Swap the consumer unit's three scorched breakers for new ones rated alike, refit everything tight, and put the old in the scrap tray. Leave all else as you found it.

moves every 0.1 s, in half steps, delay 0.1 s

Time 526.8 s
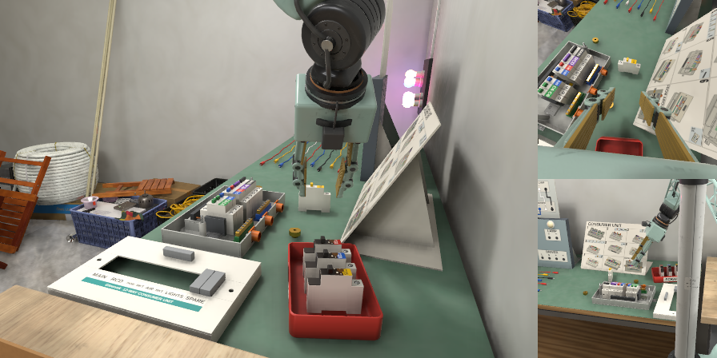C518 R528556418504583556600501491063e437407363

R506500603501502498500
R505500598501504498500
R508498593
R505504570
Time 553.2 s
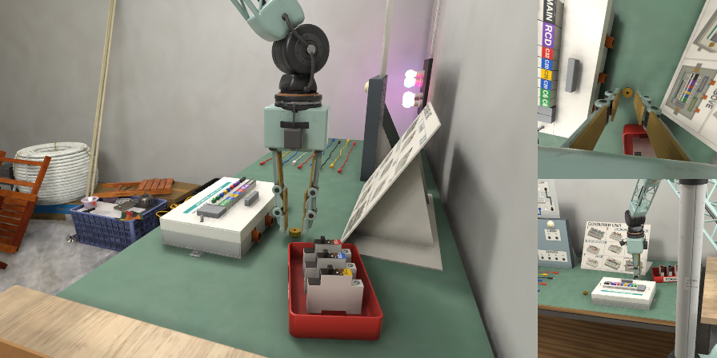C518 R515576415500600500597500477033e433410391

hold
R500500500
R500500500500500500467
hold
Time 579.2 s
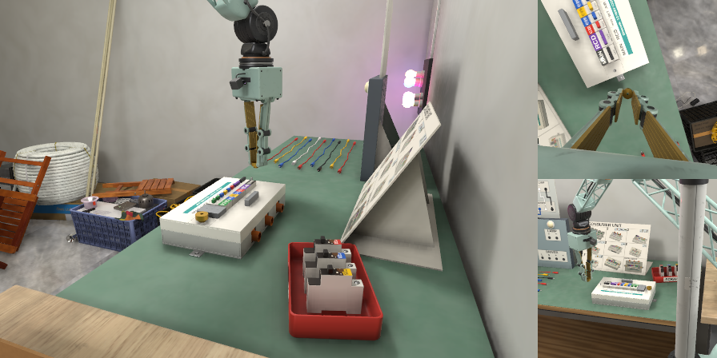C518 R493558481501600501431500572023e413405427

R492498464498440499500
R492500464500440500500
R490502463499440502500
R490500467497446501500
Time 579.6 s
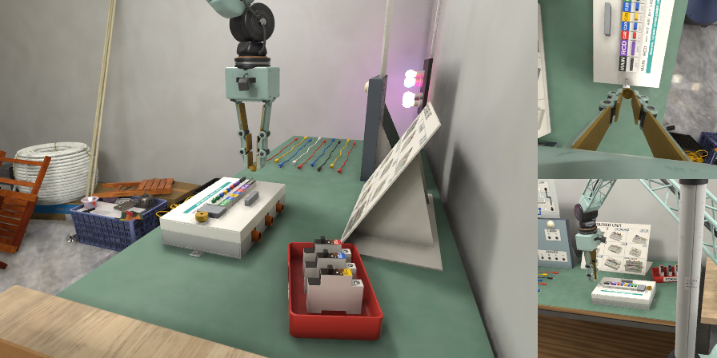C518 R491558473501600501405501532023e412400423

R492500477497460501500
R495504487497476501500
R501506494500488500500
R501502498500494500500
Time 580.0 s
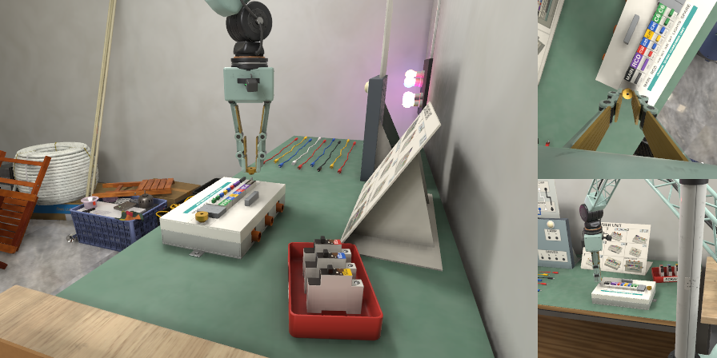C518 R490559468500600500400500501023e412398421

hold
R500500500
hold
hold
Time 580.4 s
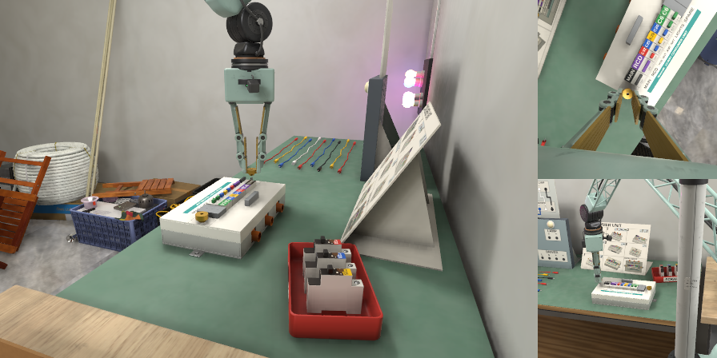C518 R490559468500600500400500499023e412398420

hold
R500508500
R500516500
R500520500
R500516500
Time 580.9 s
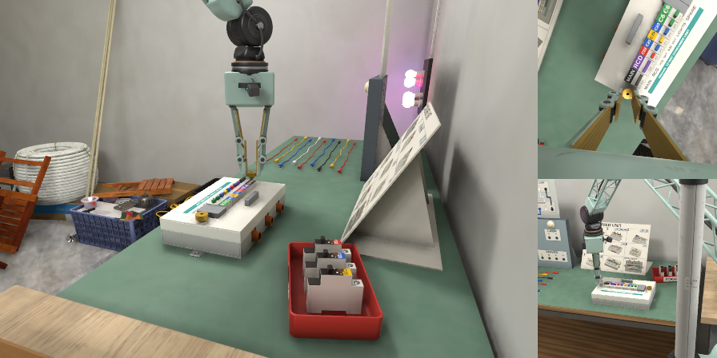C518 R490562468500600500400500499023e413399421

R500508500
hold
hold
R500502500500512500500
R501502498500526500500
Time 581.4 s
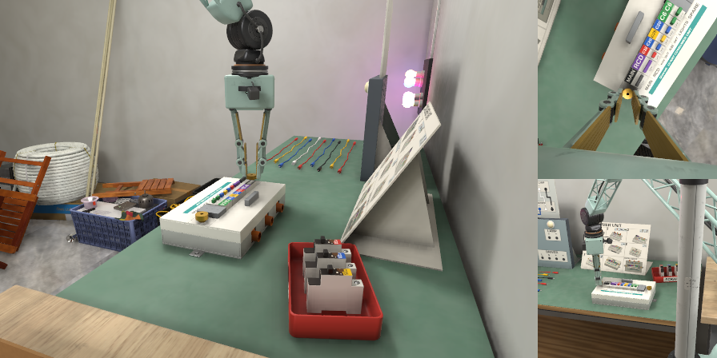C518 R490563468500600500400500499023e414400421

R503502499500542500500
R503502499500556500500
R503502497500562500500
R503502497500560500500
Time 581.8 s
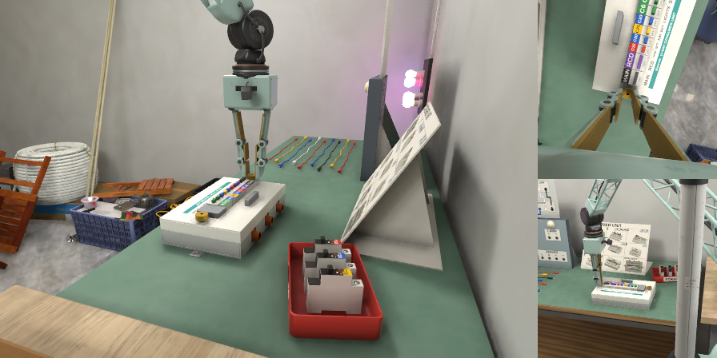C518 R490563468500600500404500529023e414401421

R501502498500548500500
R501502498500532500510
R501502498500516500508
R500502500500506500500
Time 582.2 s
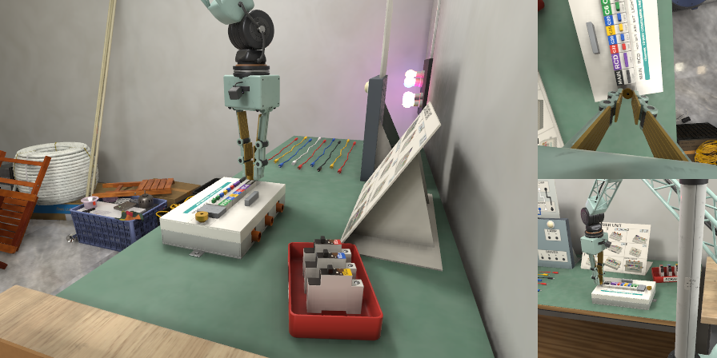C518 R491563467500600500421500561023e414401421

hold
R500500500500498500500
R498500499500488500500
R498500499500478500500
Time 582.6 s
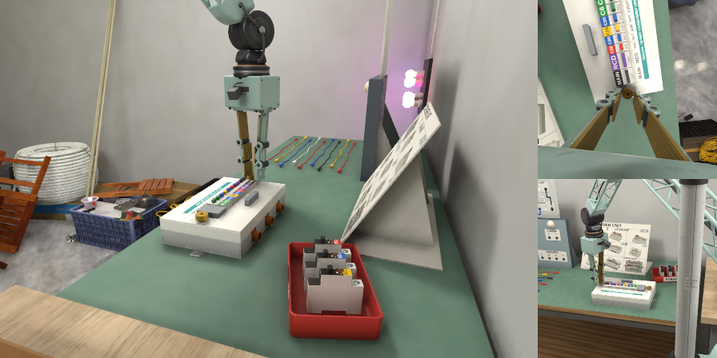C518 R491563467500600500423500563031e414401421

R497500497500464500500
R496500494500454500500
R495500491500464500500
R495500487500482500500
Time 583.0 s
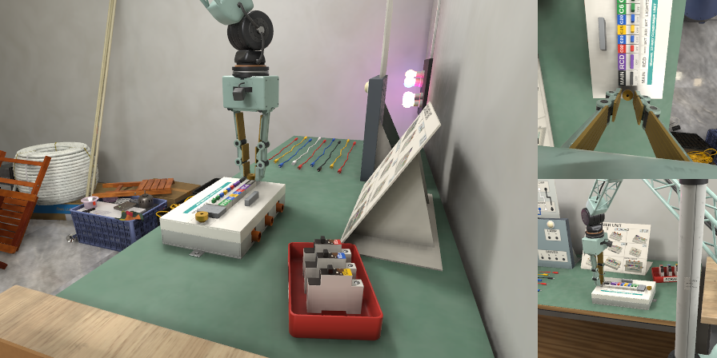C518 R490563466500600500409500541031e414400420

R501500487500494500500
R511498496500498500500
R514500517
R516500533
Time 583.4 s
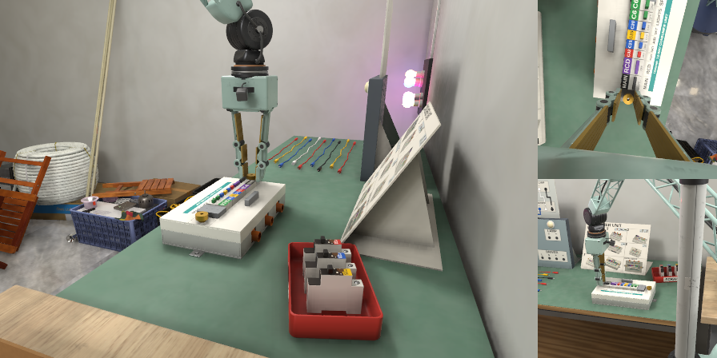C518 R490563464500600500406500533032e414400419

R503500529
R487500514
R479500489
R484500471
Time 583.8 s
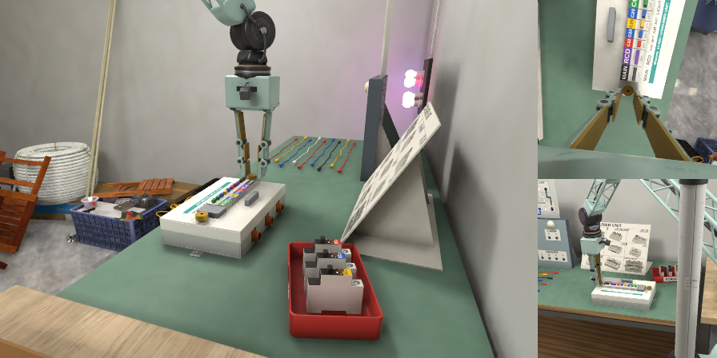C518 R490563469500600500406500533031e414402422

R497500471
R513500486
R520500513
R517500531
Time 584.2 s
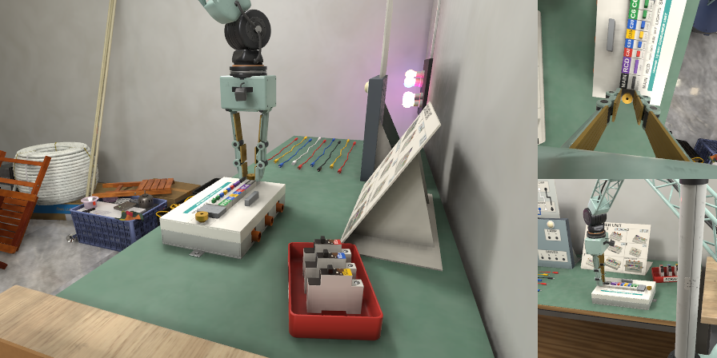C518 R490563465501600501406501533031e414399419

R501500529
R486500513
R479500489
R485500469
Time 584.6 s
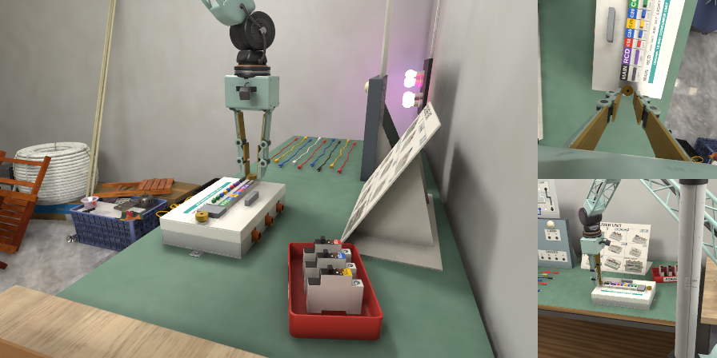C518 R490563469500600500406500533031e414402422

R497500471
R513500486
R520500513
R515500531
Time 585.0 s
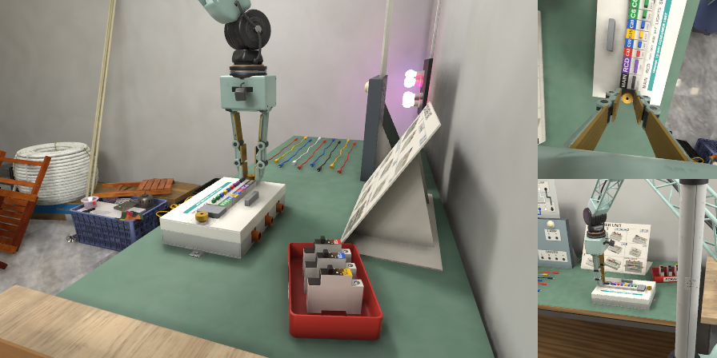C518 R490563465501600501406501533031e414399419

R503500529
R487500514
R479500489
R483500469
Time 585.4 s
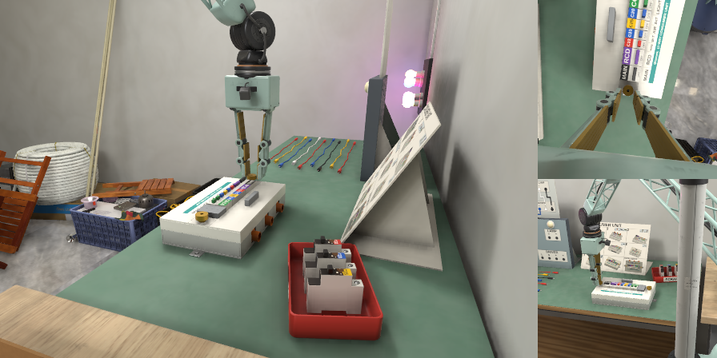C518 R490563470500600500406500533031e414402422

R496500468
R513500486
R522500514
R517500531
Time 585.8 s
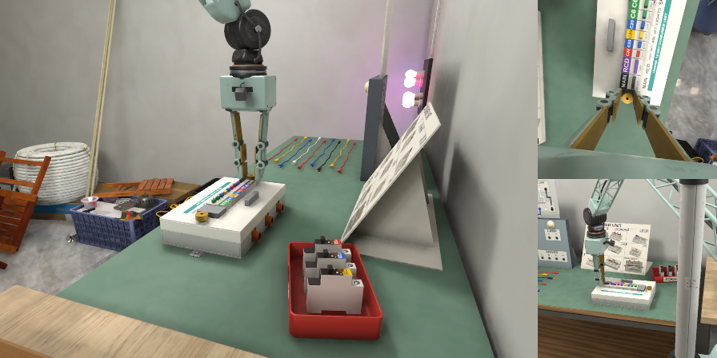C518 R490563465501600501406501533031e414399419

R503500529
R486502513
R479500489
R485500469
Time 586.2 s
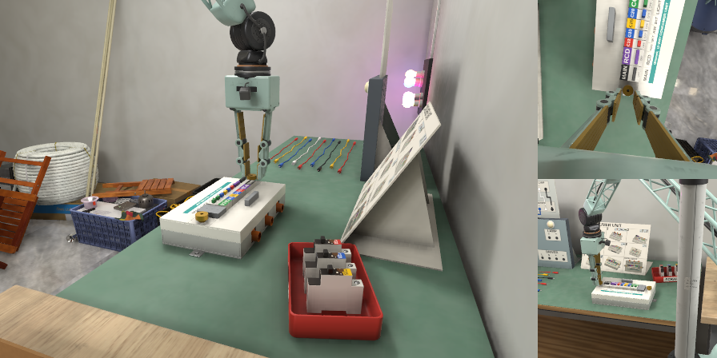C518 R490563469500600500406500533031e414402422

R497500471
R513498486
R521500511
R515500531
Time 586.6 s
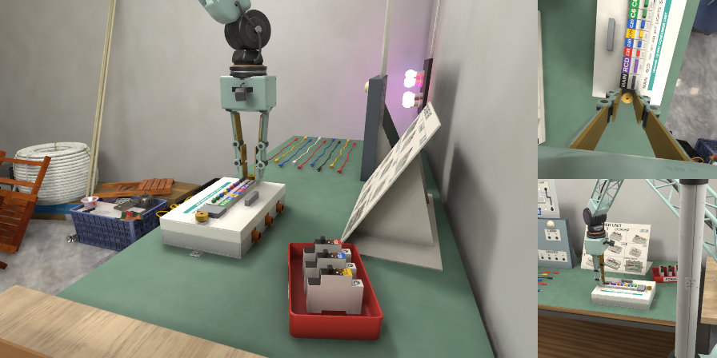C518 R490563465501600501406501533031e414399419

R502500531
R487500514
R480500487
R483500469
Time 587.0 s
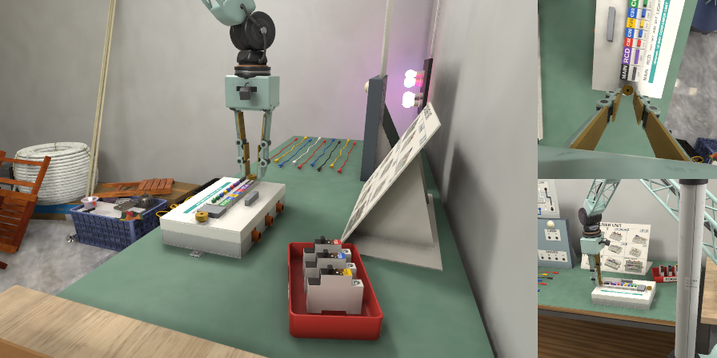C518 R490563470500600500406500533031e414402422

R497500471
R513500486
R521500511
R515500531
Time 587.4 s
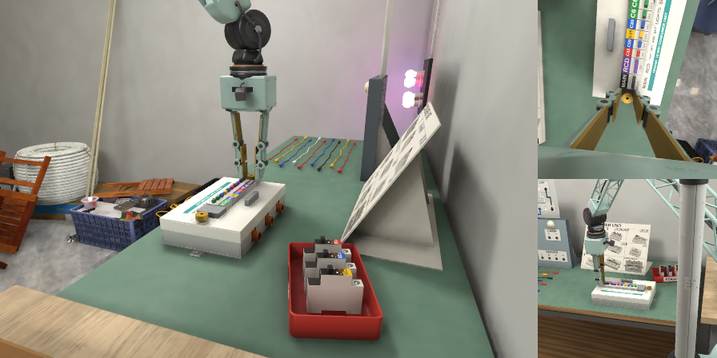C518 R490563465501600501406501533031e414399419

R502500531
R487500514
R480500487
R483500469
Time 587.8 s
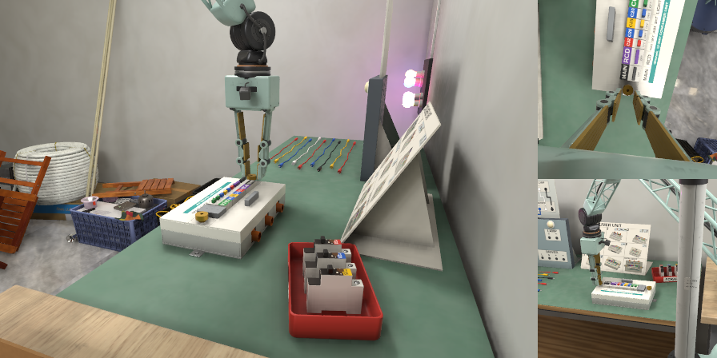C518 R490563470500600500406500533031e414402422

R492500473
R501500487
hold
R503500499
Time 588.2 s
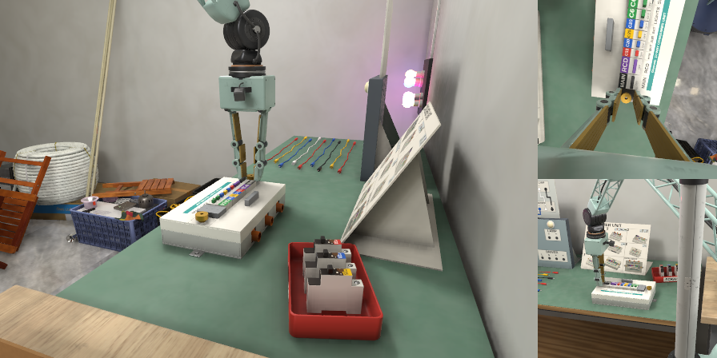C518 R489563465501600501406501533031e413399420

hold
hold
R506500496
R512500498
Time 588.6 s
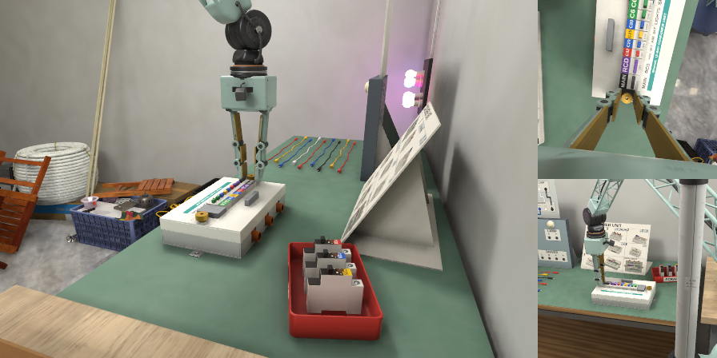C518 R489563465500600500406500533031e414399420

R515500515
R514500532
R503500529
R487500514
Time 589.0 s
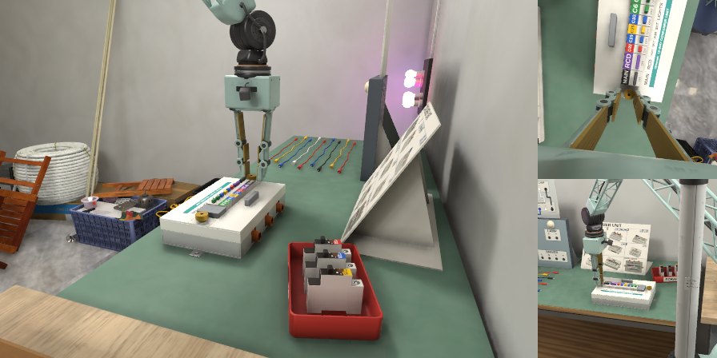C518 R491563468500600500406499533032e415402421

R479500489
R483500469
R497500471
R513500486
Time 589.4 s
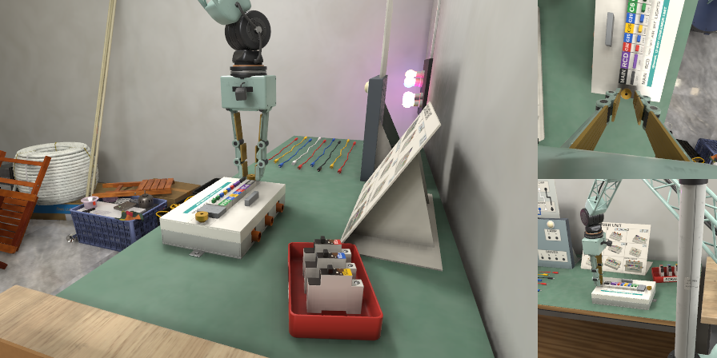C518 R489563466501600500406501533031e413399421

R521502511
R515500531
R502500531
R487500514
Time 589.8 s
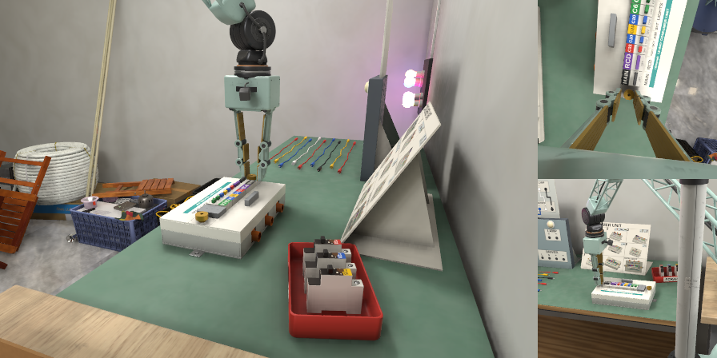C518 R491563468499600500406499533031e415402421

R480500487
R483500469
R497500471
R513500486
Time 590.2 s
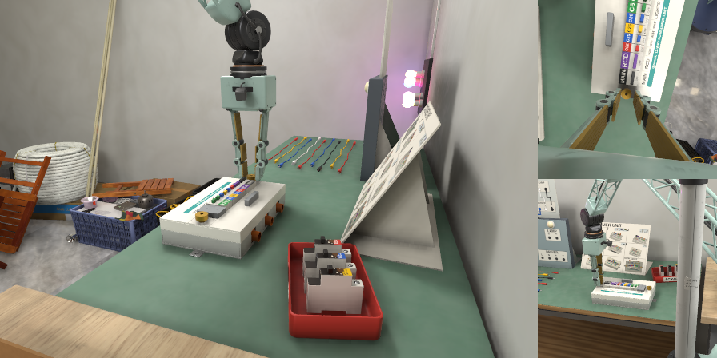C518 R489563466501600500406501533031e413399420

R521500511
R515500531
R502500531
R487500514
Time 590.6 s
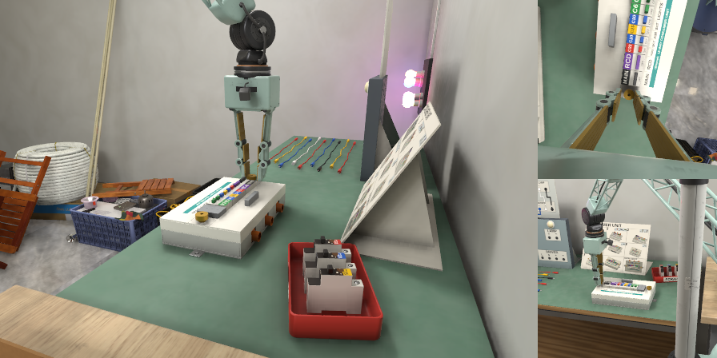C518 R491563468500600500406499533032e415402421

R480500487
R483500469
R497500471
R514500488
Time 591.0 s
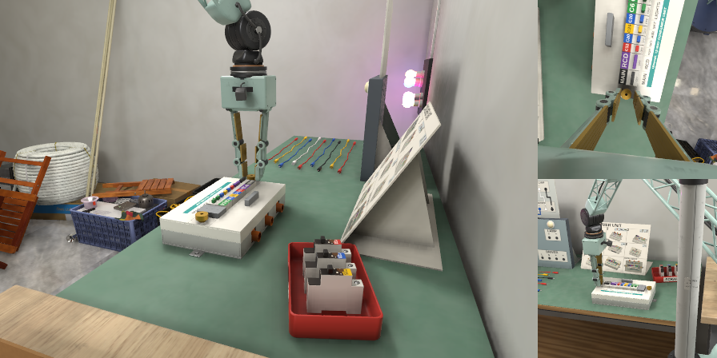C518 R489563466501600500406501533032e413399420

R520500513
R515500531
R503500529
R487500514
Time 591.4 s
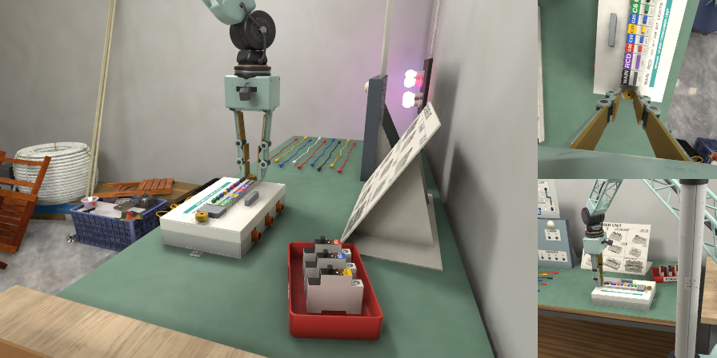C518 R491563468499600500406499533031e415402421

R480500487
R483500469
R497500471
R513500486
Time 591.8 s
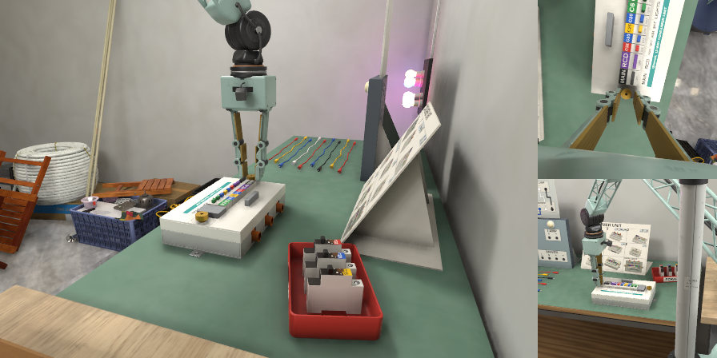C518 R489563466501600500406501533032e413399421

R521500511
R515500531
R502500531
R487500514
